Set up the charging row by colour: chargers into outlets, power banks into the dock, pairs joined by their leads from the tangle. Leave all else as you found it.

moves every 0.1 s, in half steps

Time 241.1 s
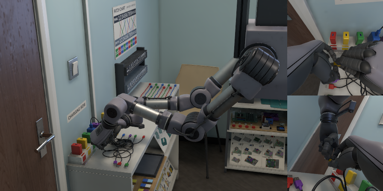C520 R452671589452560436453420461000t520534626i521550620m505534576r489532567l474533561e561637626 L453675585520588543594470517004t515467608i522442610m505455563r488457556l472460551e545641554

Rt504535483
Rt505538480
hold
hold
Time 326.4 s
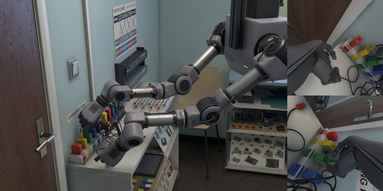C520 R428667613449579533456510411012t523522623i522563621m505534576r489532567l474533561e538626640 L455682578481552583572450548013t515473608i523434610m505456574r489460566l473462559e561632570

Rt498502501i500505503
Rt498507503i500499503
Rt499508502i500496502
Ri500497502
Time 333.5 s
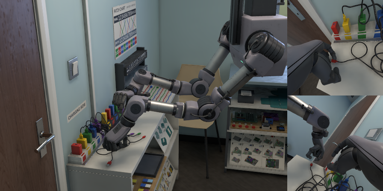C520 R469655628472569433471428437007t521528625i522566626m505534576r489532567l474533561e567645682 L464682586506599515593489535013t515473608i523434610m505456574r489460566l473462559e564641598

R514504491486494500500 L481502481491534508500
R515504493487496501500 L480504479491536508500
R513502494488496500500 L480502479491534508500
R510502496490498499500 L479504478490532511500
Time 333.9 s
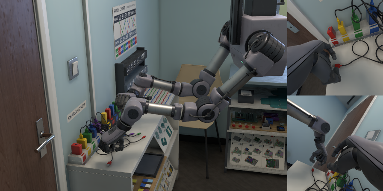C520 R472656627474562426474422443007t521528625i522566626m505534576r489532567l474533561e568647683 L460682582503600507599496510013t515473608i523434610m505456574r489460566l473462559e562639593

R507502496491498501500 L480512479490530511500
L487526482491524508500
L493536488494514506500
L497526495
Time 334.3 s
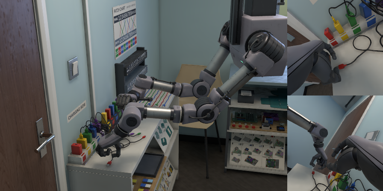C520 R473656626475559424474420446007t521528625i522566626m505534576r489532567l474533561e569647684 L457687578498600501600502493013t515473608i523434610m505456574r489460566l473462559e561638589

hold
L500500500500500500500
R500500500 L500500500
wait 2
R502500499
hold
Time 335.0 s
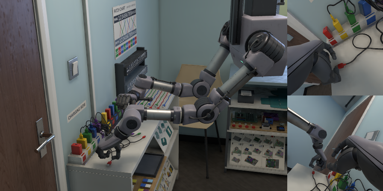C520 R473656626475559424474420446007t521528625i522566626m505534576r489532567l474533561e569647684 L457688578498600501600502492013t515473608i523434610m505456574r489460566l473462559e561638589

hold
hold
L498516497
L497532495
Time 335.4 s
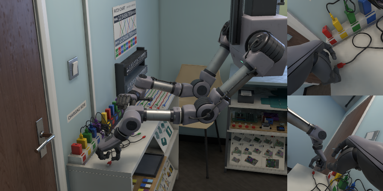C520 R473656626475559424474420446007t521528625i522566626m505534576r489532567l474533561e569647684 L456690577498600501600502492013t515473608i523434610m505456574r489460566l473462559e561638588

L498532497
L499522498
L500514500
L500510500
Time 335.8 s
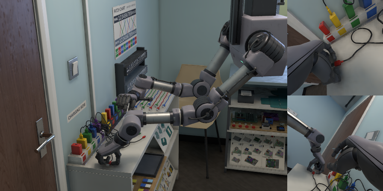C520 R473656626475559424474420446007t521528625i522566626m505534576r489532567l474533561e569647684 L456695577498600501600502492013t515473608i523434610m505456574r489460566l473462559e560637588

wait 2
Lt500499501i500502500
Lt500496500i500505500
hold
Lt500497500i500505500
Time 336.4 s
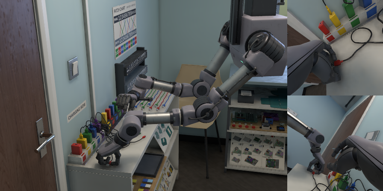C520 R473656626475559424474420446007t521528625i522566626m505534576r489532567l474533561e569647684 L456695577498600501600502492008t515470608i522438610m505456574r489460566l473462559e560637588

Lt500498501i500505500
Li500505500
Li500501500
Lt500499499i500502498m500500499
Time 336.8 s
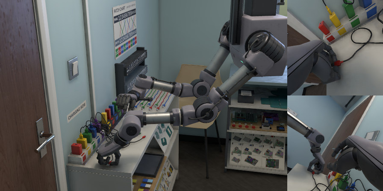C520 R473656626475559424474420446007t521528625i522566626m505534576r489532567l474533561e569647684 L456695577498600501600502492005t515469608i522442610m505456574r489460566l473462559e560637588

Lt501497498i500503497m500500497r500500497l500500497
hold
Lt501496499i500504499m500500497r500500497
Lm500500497r500500497l500500498
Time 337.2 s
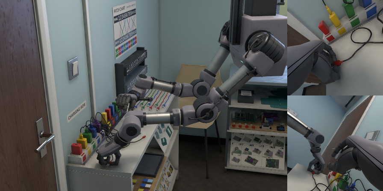C520 R473656626475559424474420446007t521528625i522566626m505534576r489532567l474533561e569647684 L456695577498600501600502492004t516468607i522442609m505456571r489460563l473462557e560637588

Lm500500497l500500498
L500500500t500496499i499505498m500500497r500500497l500500498
L500490500t500494498i499506497m500500497r500499497l500499498
L501478502m500500497l500499498
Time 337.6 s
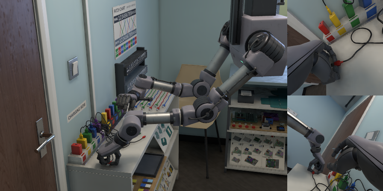C520 R473656626475559424474420446007t521528625i522566626m505534576r489532567l474533561e569647684 L456695577498600501600502493004t515468608i522443609m505456567r489460559l473462554e560637588

L501468506502498499500t501493498i499507497m500500497r500499498l500499498
L503464512505494497500m500500497r500499498l500499498
L509464525512486493500m500499498
L513472536519480488500r500499499l500499499
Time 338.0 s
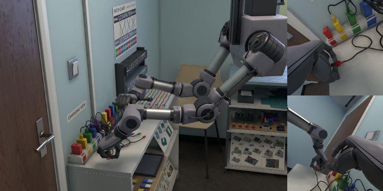C520 R473656626475559424474420446007t521528625i522566626m505534576r489532567l474533561e569647684 L457688580500600505600500498004t515468608i522443610m505456563r488458557l472460552e561638590

L518476543522476486500
L518478543522476486500
L517482539519478488500
L513486532514482489500
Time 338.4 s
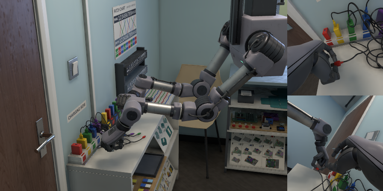C520 R473656626475559424474420446007t521528625i522566626m505534576r489532567l474533561e569647684 L461683589507598521599490514004t515468608i522443610m505455563r488458556l472460551e562639594

L509492518509488492500
hold
hold
hold
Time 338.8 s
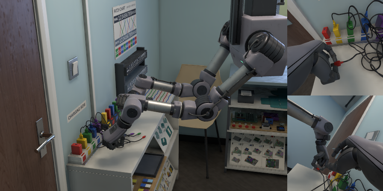C520 R473656626475559424474420446007t521528625i522566626m505534576r489532567l474533561e569647684 L462682592509596525597486519004t515468608i522443610m505455563r488458556l472460551e562639595

B500501500
B502508497
B506521492
R499500494 B510536486
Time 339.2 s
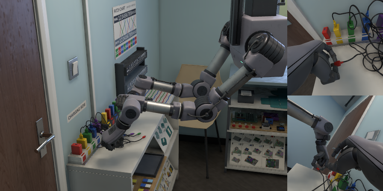C520 R473656625474560424474420446007t521528625i522566626m505534576r489532567l474533561e569647681 L461682591509596525597486518004t515468608i522443610m505455563r488458556l472460551e560639592

B514548482
B516555479
B516557478
B515553479
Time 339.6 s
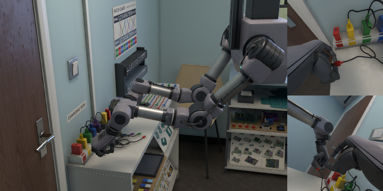C520 R465656609469559426470420448007t521528625i522566626m505534576r489532567l474533561e566647662 L452682576511596524598486511004t515468608i522443610m505455563r488458556l472460551e552639574

B513544483
B509531488
B505517493
hold
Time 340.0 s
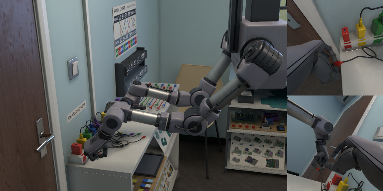C520 R461656601467559427469420449007t521528625i522566626m505534576r489532567l474533561e563647650 L446682569512596524599486508004t515468608i522443610m505455563r488458556l472460551e546639562

hold
hold
hold
hold
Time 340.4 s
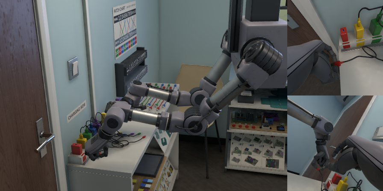C520 R461656602467559427469420449007t521528625i522566626m505534576r489532567l474533561e563647650 L447682570512596524599486508004t515468608i522443610m505455563r488458556l472460551e546639563

R500500500
hold
hold
R499500498
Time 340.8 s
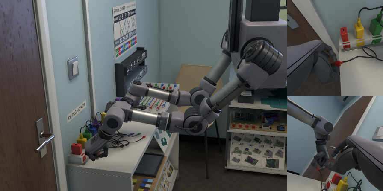C520 R461656602467559427469420449007t521528625i522566626m505534576r489532567l474533561e563647650 L447682570512596524599486508004t515468608i522443610m505455563r488458556l472460551e546639563

R497506495 L503498505502496499500
R494510490 L506494510504494495500t503493498i500507496m500500499r500499500
R491514486 L509492514506492494500
R490514485 L510490515507488493500
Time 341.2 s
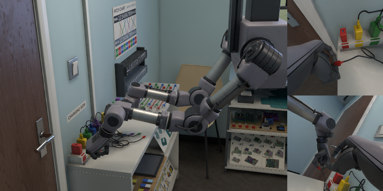C520 R460658600467559427469420449007t521528625i522566626m505534576r489532567l474533561e562646649 L448680572513595527598483513004t516468608i522443610m505455562r488457556l472460551e546639564

R490514485 L513488520508484490500
R491516486 L519486526511480488500
R491518486 L520482532513478487500
R493516485 L523482533512476485500
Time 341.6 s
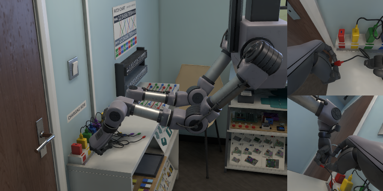C520 R458662597467559427469420449007t521528625i522566626m505534576r489532567l474533561e559644648 L452677578516591537593473525004t516468608i522443610m505455562r488457556l472460551e548639567

R494512487500500500500 L520484528510480486500
R495510489 L517486523510482489500
R497508492 L507492512506490494500
hold
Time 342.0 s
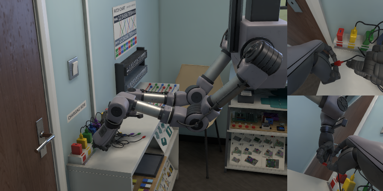C520 R457664595467559427469420449007t521528625i522566626m505534576r489532567l474533561e558643647 L455675582518588544588466533004t516468608i522443610m505455562r488457556l472460551e549639570

hold
L500498500
hold
hold
hold
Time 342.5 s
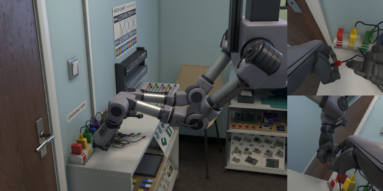C520 R457664595467559427469420449007t521528625i522566626m505534576r489532567l474533561e558643647 L455675582518588544588466533004t516468608i522443610m505455562r488457556l472460551e549639570

R491516486493502493500
R485530472490506488500
R483532466492504491500
R487524468498502497500
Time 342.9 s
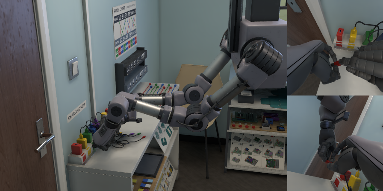C520 R455668590469557424463419454007t521528625i522566626m505534576r489532567l474533561e554640646 L455675582518588544588466533004t516468608i522443610m505455562r488457556l472460551e549639570

R490518476
R492512484
R496508493
hold
